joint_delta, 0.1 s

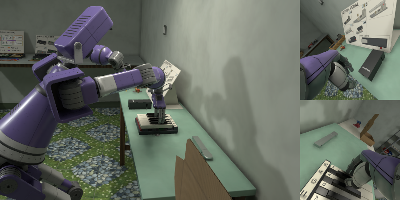R joints 132 1 -119 61 -76 110 -14, 548 -76 888, 0 -5 -100, -38 -93 5, 14, tips 14 33 124, 23 61 125, 6 62 125, -10 42 59. L joints 151 64 -114 122 65 -93 102, 498 304 973, 1 0 -100, -70 -72 -1, 27, tips 15 -26 125, 23 -67 125, 6 -68 125, -10 -40 66. Torso joints 352. Base. Camera -112 -1142 1415, 46 83 -32, 88 -47 5

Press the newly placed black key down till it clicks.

R507502503502503506499490t501505500i501495500m500496500r500498507 Li500500501m500500501r500500500 B500500500
